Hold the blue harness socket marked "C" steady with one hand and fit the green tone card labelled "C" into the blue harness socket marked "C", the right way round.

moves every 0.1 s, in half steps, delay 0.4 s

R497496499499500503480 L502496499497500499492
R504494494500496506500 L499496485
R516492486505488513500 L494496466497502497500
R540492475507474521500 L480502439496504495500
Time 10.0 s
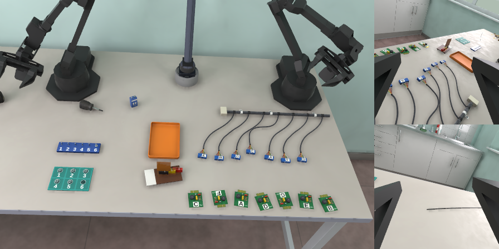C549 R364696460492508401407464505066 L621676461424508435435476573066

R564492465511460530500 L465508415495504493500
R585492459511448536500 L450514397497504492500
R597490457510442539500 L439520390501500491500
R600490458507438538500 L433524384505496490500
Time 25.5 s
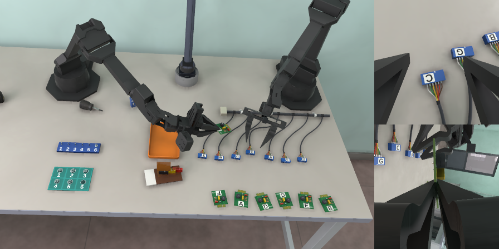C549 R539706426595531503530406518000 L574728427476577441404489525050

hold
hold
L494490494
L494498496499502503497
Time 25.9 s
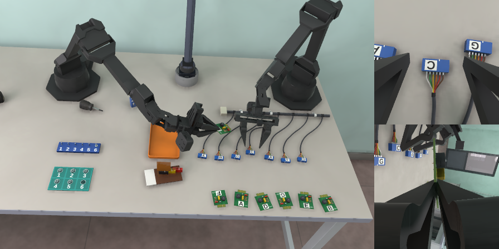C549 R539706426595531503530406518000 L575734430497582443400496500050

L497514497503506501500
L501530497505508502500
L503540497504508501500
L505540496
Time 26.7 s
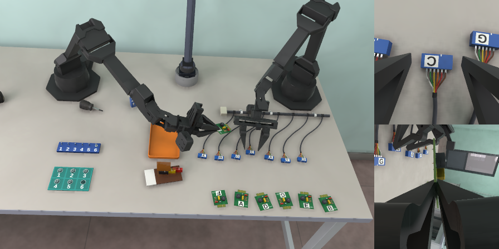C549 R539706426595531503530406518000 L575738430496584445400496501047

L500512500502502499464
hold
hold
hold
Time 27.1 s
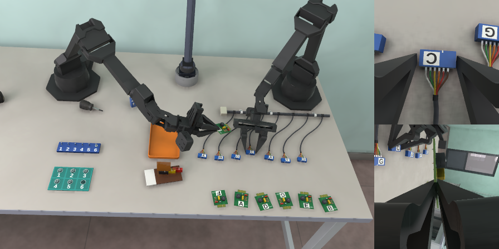C549 R539706426595531503530406518000 L575742430496583445400496502032

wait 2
L495474498499500503500
R501450502 L488438491494502506500
R511464502496500495500 L490410483485518512500
R527478505496502495500 L488390472478534521500
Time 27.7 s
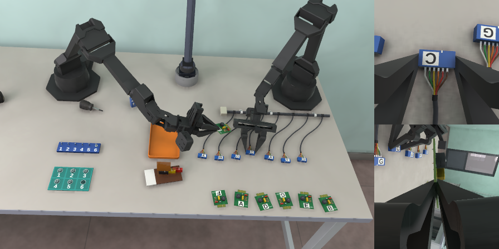C549 R539706426595531503530406518000 L575742429495583445400496503031

R548484508497504497500 L494398470473552525500
R566492513497506497500 L501418478470564523500
R574492516 L501432496469568522500
R574486516496506495500 L500440511470568517500
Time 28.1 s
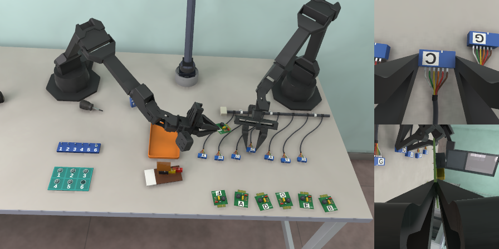C549 R539706426595531503530406518000 L574735429491582443401495509031

R568484512495506493500 L499442528469568515500
R561482510495506493500 L502444546470568517500
R554482508497506492500 L503446556473564518500
R543480506 L505454556476556515500
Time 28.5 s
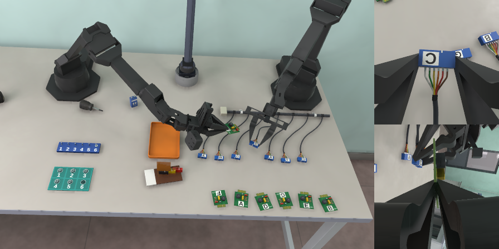C549 R546708428595532500531406517000 L574725426466573440408488537031

R531476504497504492500 L503464545481542511500
R519474500 L502476529
hold
hold
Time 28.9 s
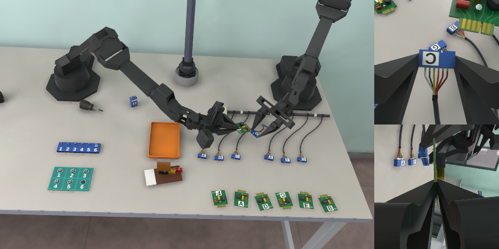C549 R556710431595531497531406516000 L575718432437559450433490573031

hold
R510474499496500495500 L497488499496500501500
R513478500496498495500 L496488495498498501500
R516480503497496497500
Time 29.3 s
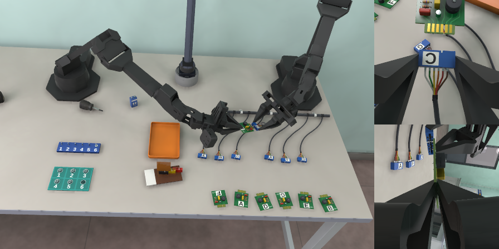C549 R559710431595530496530406515000 L575715437428555456444492582031

R517482505 L494486494499496503500
R515478507
R513478506496494495500 L495484491
hold
hold
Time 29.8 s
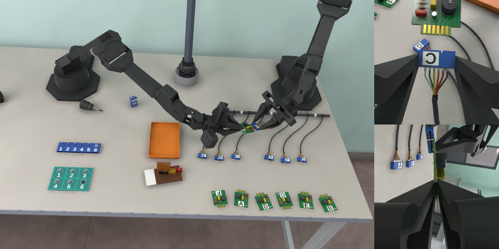C549 R560711431595530497530406516000 L575716437429555456443491582031

R506472500
hold
hold
L495486493497498503500
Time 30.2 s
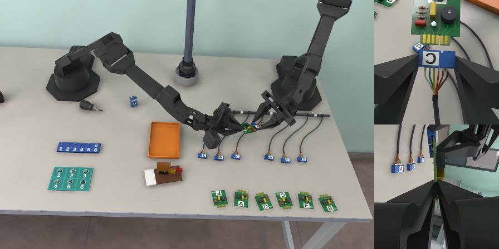C549 R561712432595530499530406516000 L575716437429555456443491581031

L495486493498496505500
L495486493498494505500
hold
L498488494499496503500
hold
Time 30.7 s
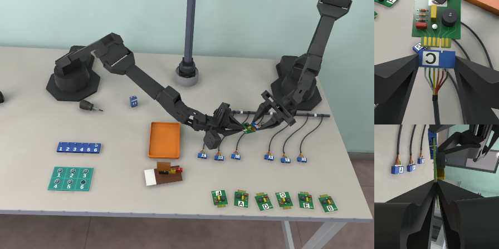C549 R561712432595530499530406517000 L575716437429555456442490581031

L498488494499496503500
L498488494
L498488494497498503500
hold
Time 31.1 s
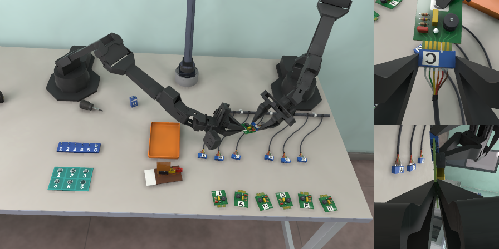C549 R561712432595530499530406516000 L575715437429554454440489580031

hold
hold
hold
L496490495
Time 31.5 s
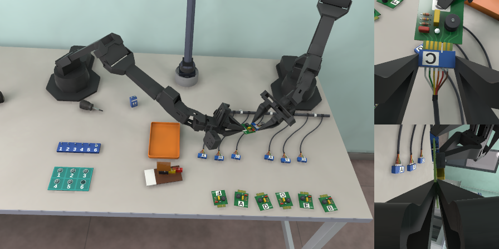C549 R561712432595531499530406516000 L575715436430554454440488579031

L494488496496498501500
hold
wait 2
R517476524499494496500 L494484494497500503500
R529480545499488496500 L491480493496500506500
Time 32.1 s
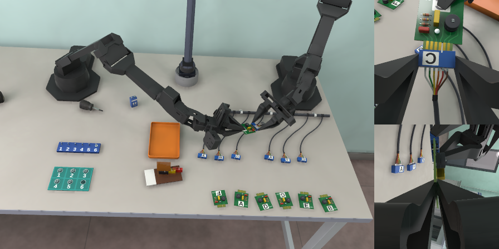C549 R561712432595530499530406516000 L575715436430554453439489579031

R539484569499482498500 L488474491
R549490591497476499500 L486468490494500508500
R557494611500472500500 L481466490
R563498630498470501500 L479462488493502511500
R566502644499468503500 L476458487
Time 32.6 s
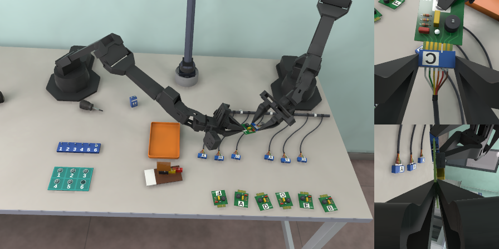C549 R561712432595531499530406516000 L574715436430554453439489578031

R570502654498468501500 L476456487491502512500
R568502654498468501500
hold
hold
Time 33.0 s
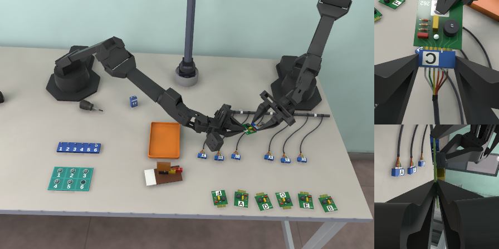C549 R562713432595531503531406516000 L574715436430554453438488578031

R562502650498472501500 L475460490
R549492601497480499500 L481468490494502506500
R532484548497490497500 L487480492495502504500
R516478509496498495500 L492488494496502501500
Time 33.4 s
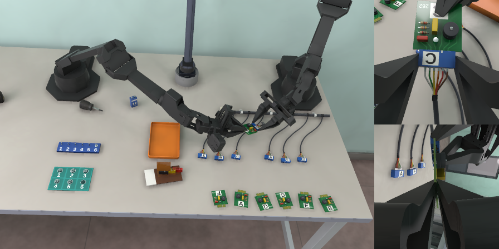C549 R563713432595532504531406516000 L575715436430554452438488578031

R501474480496504495500 L493492498496502499500
R497472473496506495500
R496472476 L492492501
R499474485498504494500
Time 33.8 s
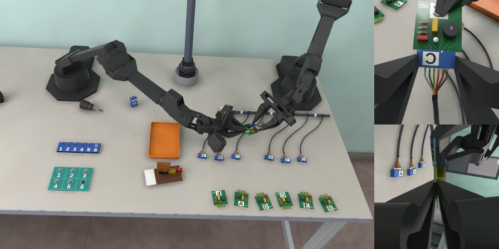C549 R563713431595532505531406516000 L575715435430554452438488577031

R501476496498502494500 L488490502499504503500
R501476497
R501476497499502496500
hold
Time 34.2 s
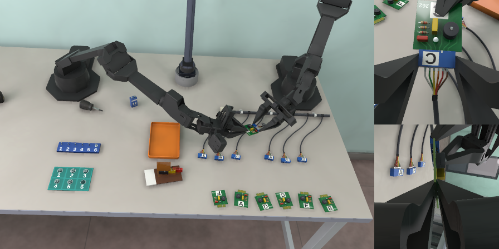C549 R564713431595532504531406517000 L575715435431554451437490577031

hold
R501474496497502497524
hold
hold
R501472497
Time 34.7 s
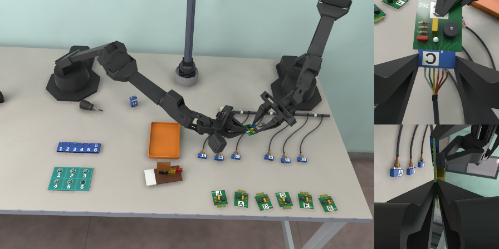C549 R564713431595531504530406517000 L575715435431554452437489577031

hold
hold
R499468498498500494500
R488448496497500492500
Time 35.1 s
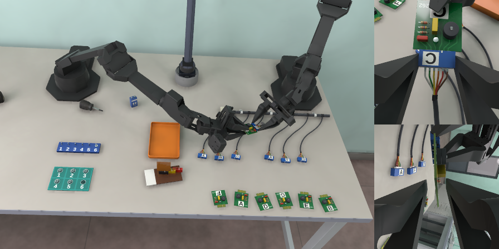C549 R564713431595532504531406517022 L574715436430554453438489578031

R470428494495500491500
R445402490
R424374485 L497492492498498501500
R411362483 L498502475504486499500
R406364487 L499514456513468493500
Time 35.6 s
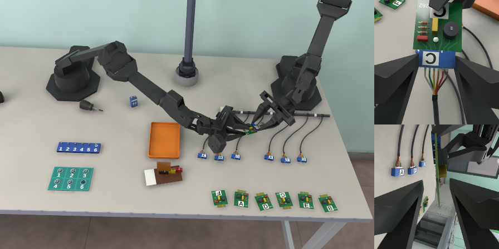C549 R564713431595532504531406517024 L574715436430554453438489578031

R411366494 L498528441521448488500
R418374504 L496536440528432484500
R436392510495498493500 L494540453529424481500
R453412512 L496538470529422481500
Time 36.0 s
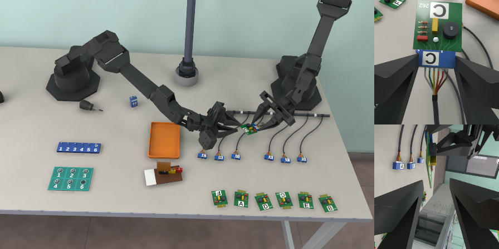C549 R554707430595532504531406517024 L574716436431555452437489577031

R472432512 L497534491525426481500
L498538507522430479500
L500544513517442481500
L502550512511456483500
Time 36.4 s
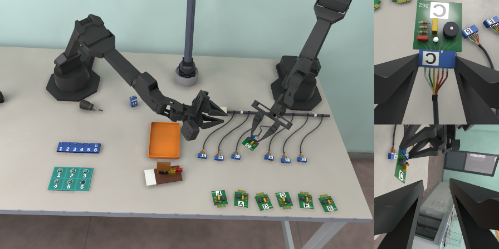C549 R541694428595531503530406517024 L575723428454568443415485550031

L505554507507474489500
L506554504
L502544499501498497500
L500534500
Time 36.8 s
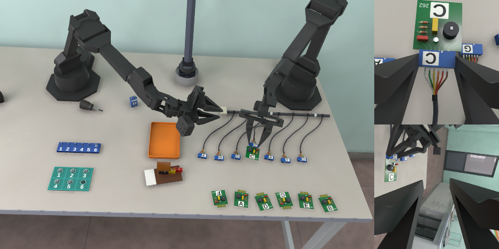C549 R538691429595531504530406517024 L575731429487580442401491511031

hold
L500510500
hold
hold
